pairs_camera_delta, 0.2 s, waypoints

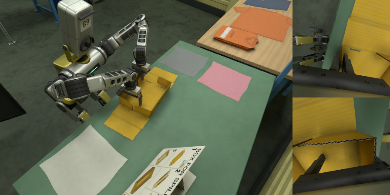R -86 18 1024, 0 66 75, -86 -38 33, 107. L -34 -133 1128, -1 66 75, 87 39 -32, 13. Base. Camera 1622, 2 -65 -76

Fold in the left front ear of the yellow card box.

R: position x=-2 y=+7 z=+9 rotation rx=+0.4 ry=-1.1 rz=+0.7 grip=-2 | L: rotation rx=+0.3 ry=-0.2 rz=+0.5 grip=-4 | base forward=+0 left=+0 turn_left=+0.0
